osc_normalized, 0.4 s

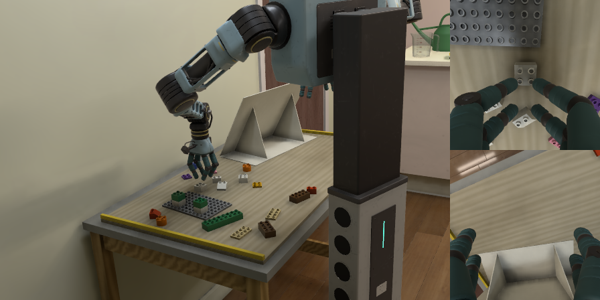R 352 -298 1048, 0 0 -100, 0 100 0, 112, tips 19 -66 131, 19 66 131, -19 66 131, -19 -66 131. L 455 168 826, 0 1 -100, 97 25 0, 16, tips 18 16 132, 19 -16 131, -19 -16 131, -19 16 131. Base. Camera -916 1060 1465, 77 -55 -32, -60 -79 -7

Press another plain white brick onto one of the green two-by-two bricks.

[0.000, 0.000, 0.000, 0.000, 0.000, 0.000, -1.00, 0.000, 0.000, 0.000, 0.000, 0.000, 0.000, 0.000, 0.000, 0.000, 0.000, 0.000, 0.000, 0.004, 0.005, -0.087, -0.001, 0.002, 0.006, 0.90, 0.000, -0.037, 0.000, 0.000, 0.034, 0.002, 0.000, 0.027, -0.002, 0.000, -0.030, -0.001, 0.000, 0.000, 0.000]
